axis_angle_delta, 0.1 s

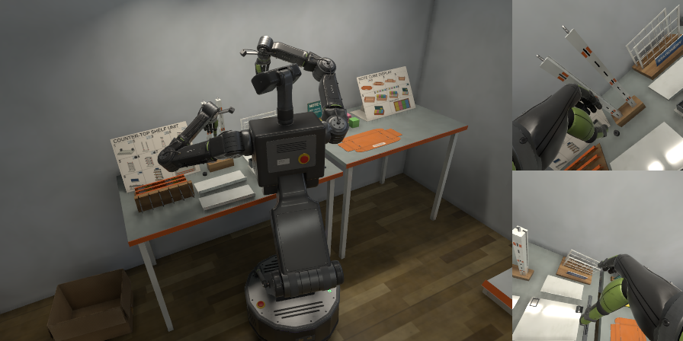R 493 15 1241, 0 0 -100, 100 0 0, 96, tips 15 -12 123, 21 106 124, 4 106 125, -13 107 122, -28 104 102. L 433 288 1017, 14 3 -99, -99 -8 -14, 33, tips 15 -22 124, 21 -70 126, 4 -70 125, -12 -70 122, -27 -74 109. Base. Camera -1220 292 1798, 84 -10 -53, -17 -98 -7

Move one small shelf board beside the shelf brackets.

right position: 0.0 0.0 0.0; rotation: 0.76 -0.64 0.11 0.1
left position: 1.4 -4.6 -2.9; rotation: 0.10 -0.95 0.31 3.3; gripper: 2.6; thumb: 0.0 -0.3 0.0; index: 0.0 0.3 0.0; middle: 0.0 0.4 0.0; ring: 0.0 0.4 0.0; little: 0.0 0.5 0.0
